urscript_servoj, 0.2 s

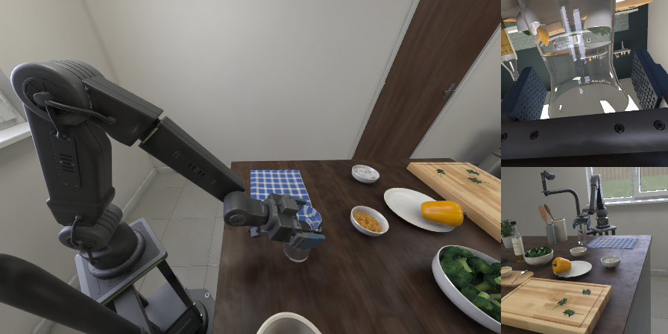R joints 40 17 124 0 -29 0, 364 -367 139, 71 -59 -37, 64 77 0, 94. Camera 83 -440 492, 59 55 -59, 69 -73 0
servoj([0.6960, 0.2985, 2.1615, -0.0078, -0.5053, 0.0083])
rq_move(0)

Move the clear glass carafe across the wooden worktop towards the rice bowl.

rq_move(106)
